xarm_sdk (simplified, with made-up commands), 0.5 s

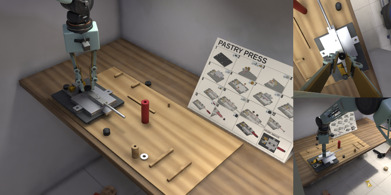R 973 63 107, 0 0 -100, -86 52 0, 26. Base. Camera 382 -864 844, 56 57 -60, 71 -70 0
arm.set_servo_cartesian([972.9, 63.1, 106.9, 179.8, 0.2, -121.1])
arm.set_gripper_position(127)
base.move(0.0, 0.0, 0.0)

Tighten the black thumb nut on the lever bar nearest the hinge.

arm.set_servo_cartesian([972.9, 63.1, 107.0, 179.8, 0.1, -149.6])
arm.set_gripper_position(201)
